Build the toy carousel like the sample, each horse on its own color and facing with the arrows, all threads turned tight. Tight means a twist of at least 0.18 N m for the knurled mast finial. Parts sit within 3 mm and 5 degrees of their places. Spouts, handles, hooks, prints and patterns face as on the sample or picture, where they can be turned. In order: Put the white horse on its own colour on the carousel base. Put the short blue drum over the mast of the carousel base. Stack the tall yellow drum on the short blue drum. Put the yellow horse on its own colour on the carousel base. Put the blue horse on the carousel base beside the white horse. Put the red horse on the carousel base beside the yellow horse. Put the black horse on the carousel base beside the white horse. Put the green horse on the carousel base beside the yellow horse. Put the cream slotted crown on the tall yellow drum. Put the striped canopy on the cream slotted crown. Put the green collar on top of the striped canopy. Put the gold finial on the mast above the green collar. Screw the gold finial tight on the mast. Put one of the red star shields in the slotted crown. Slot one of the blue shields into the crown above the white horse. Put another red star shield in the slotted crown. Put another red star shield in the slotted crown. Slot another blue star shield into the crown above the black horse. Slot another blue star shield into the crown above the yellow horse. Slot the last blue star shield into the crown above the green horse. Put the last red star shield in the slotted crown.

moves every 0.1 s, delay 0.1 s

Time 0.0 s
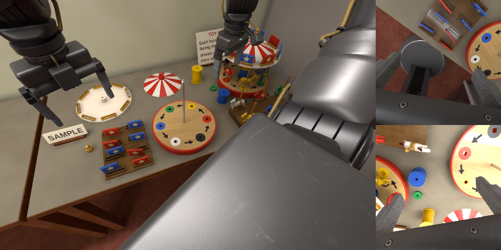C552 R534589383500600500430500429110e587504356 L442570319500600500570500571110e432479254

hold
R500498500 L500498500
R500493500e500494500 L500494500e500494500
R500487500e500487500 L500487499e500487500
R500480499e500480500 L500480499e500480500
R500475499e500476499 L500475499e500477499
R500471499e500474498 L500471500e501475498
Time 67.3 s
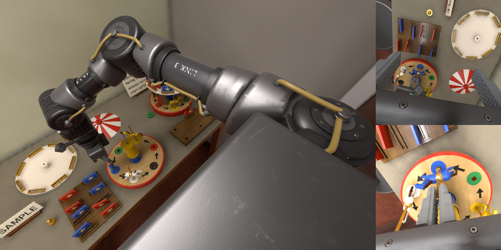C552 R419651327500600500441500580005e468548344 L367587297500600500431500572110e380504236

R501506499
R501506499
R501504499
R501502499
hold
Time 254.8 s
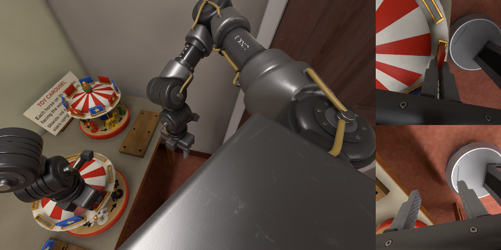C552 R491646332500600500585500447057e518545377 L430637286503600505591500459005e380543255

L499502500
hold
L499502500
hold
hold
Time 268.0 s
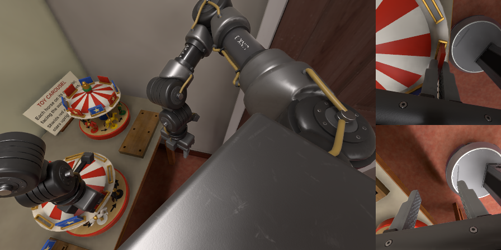C552 R491646332500600500585500447057e517545377 L430638286501600508591502459005e379545255

L493502500
hold
L494501500
L496499500
L497498500500499503500
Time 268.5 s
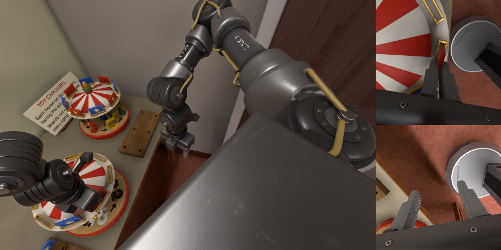C552 R491646332500600500585500447057e517545377 L430638286502600508591501459005e378545255

L498499500500498502500
L498501500
L498502500501499501500
L498503500501500501500
L498503500500502501500
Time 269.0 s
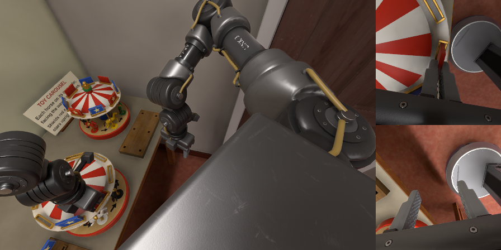C552 R491646332500600500585500447057e517545377 L430638286501600508592502460005e379545256

hold
L499502500500502501500
hold
L499502500
hold
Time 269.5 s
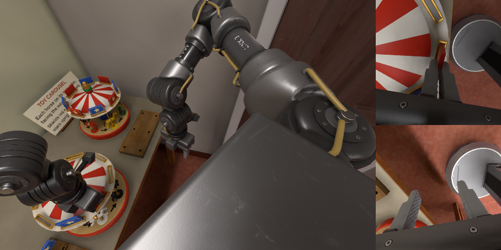C552 R491646332500600500585500447057e518545377 L430638286501600508591503458005e380545256

L499502501
L499502502
hold
L499502503501499500500
L499501504
L500502505
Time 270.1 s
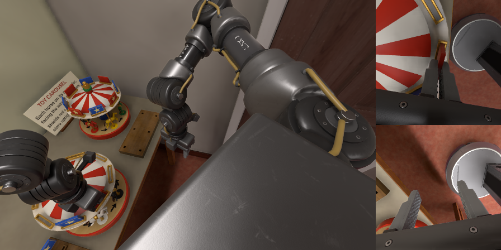C552 R491646333500600500585500447057e518545377 L430638286500600507591503458005e380545257

hold
L501501505
hold
L501499504
L501498502502500500500
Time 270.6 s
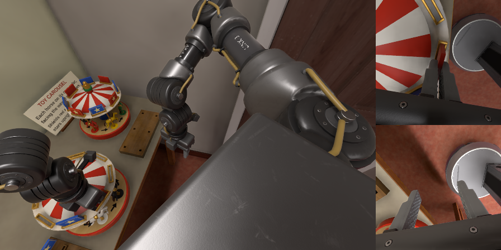C552 R491646333500600500585500447057e518545377 L431638287500600507591503459005e381545258

L500498501502499500500
L500499500
L500501501501499500500
L500502501501499500500
L500503501
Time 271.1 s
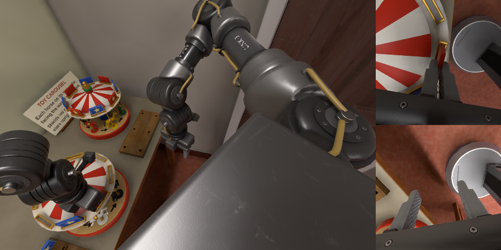C552 R491646332500600500585500447057e518545377 L431638286500600508592503460005e381545257

hold
L500503500500501500500
L500502500
L500502500501502500500
hold
hold
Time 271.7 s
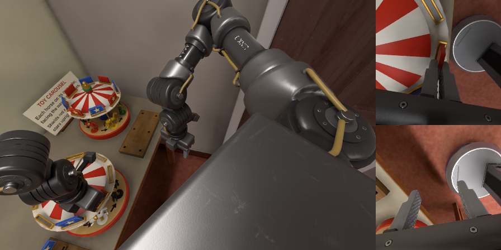C552 R491646332500600500585500447057e518545377 L431638286500600508591504459005e381545257

L500502500
L501502501
L502502501
L503501501
L503501500
L504502500500501499500
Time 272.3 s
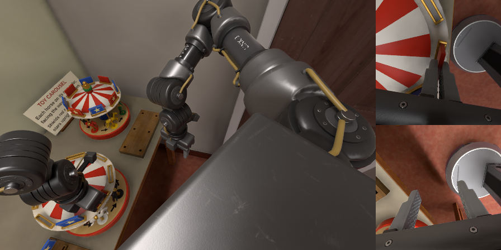C552 R491646333500600500585500447057e518545377 L431638286499600508591504459005e382545258

L506502500
hold
hold
hold
L506496500e499495499
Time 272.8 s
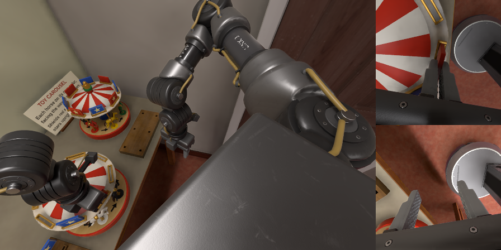C552 R491646332500600500585500447057e518545377 L431638286498600508591505459005e382545258

L506491500e500489499
L506491500e500489499
Le499493498
hold
L504498499
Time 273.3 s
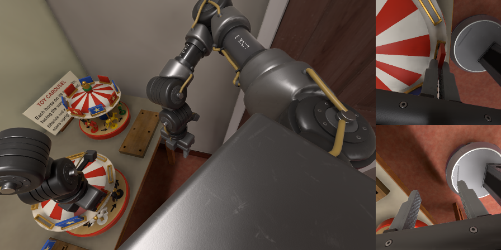C552 R491646332500600500585500447057e518545377 L432635286498600508591505458005e383541258

hold
L503498499498499497500
L503499500497498495500
L502500499496498494500
L501503498
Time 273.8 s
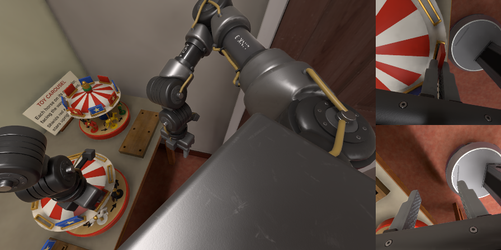C552 R491646332500600500585500447057e518545377 L432635286502600506591501459005e382541257

L501506497498500498500
L501500500500500500500
L501499500
hold
hold
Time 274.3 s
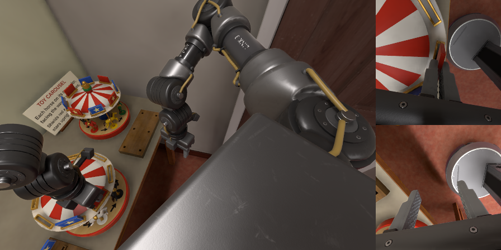C552 R491646332500600500585500447057e518545377 L431635287503600505591499459005e381541256

hold
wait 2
L500500499500500501500
L499501499499499501500
L498502498
L498504498
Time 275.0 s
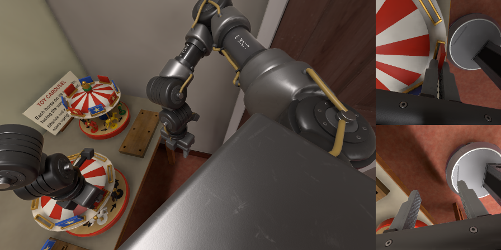C552 R491646332500600500585500447057e518545377 L431635287503600505591500459005e381541256

L499506497499500501500
L500506499497500501500
L501506501496500502500
L501506501495500502500
L501504501496500502500
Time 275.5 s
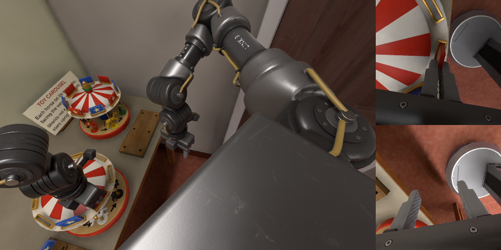C552 R491646332500600500585500447057e518545377 L431637286501600501592499460005e382543258

hold
L500502500500500500500
hold
hold
L500501500
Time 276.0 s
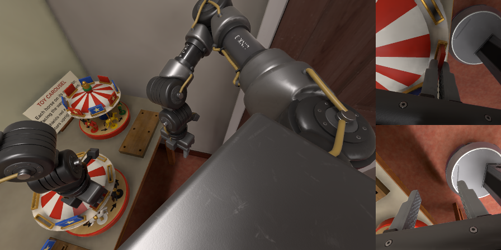C552 R491646332500600500585500447057e518545377 L431638287499600498592500460005e384543260

L500500500500500500513
hold
hold
hold
L500498500
L500489500
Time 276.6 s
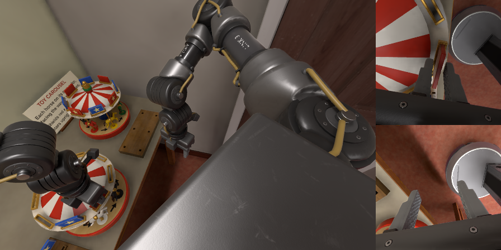C552 R491646332500600500585500447057e518545377 L431638286500600498592500460018e384543260

L499479498e502473498
L492473485e495463488
L484475469500501500500e485467476
L475487451500502500500e472484463
L469502442500503500500
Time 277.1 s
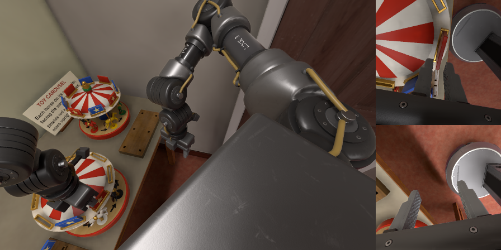C552 R491646332500600500585500447057e517545376 L428629281499600499591500459018e381532255

L467519440500503500500
L470532445500503499500
L476545453500504499500
L481554461500504500500
L485562469500503500500
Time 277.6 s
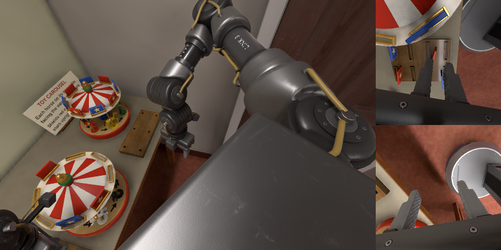C552 R491646332500600500585500447057e518545377 L414639255500600499589500455018e365542233

L487564475501503500500
L489563480
L491556485501502501500
L495543491500501501500
L499529497
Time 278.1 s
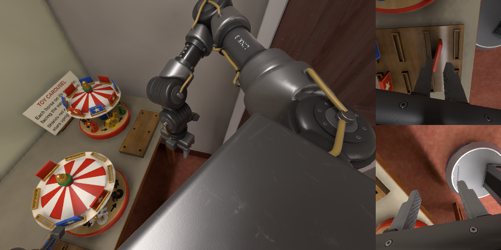C552 R491646332500600500585500447057e518545377 L408669243500600500587500450018e361569217

L501519501
L501515501
L500511500
L500508500
L500504500
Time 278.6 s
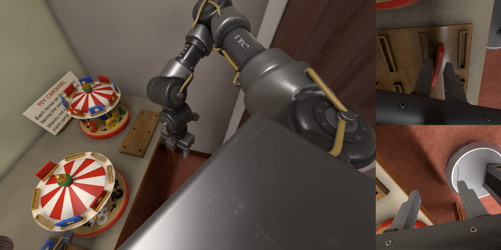C552 R491646332500600500585500447057e518545377 L408680242500600500587500450018e363577214

hold
hold
L500500500500500500482
L500500500
hold
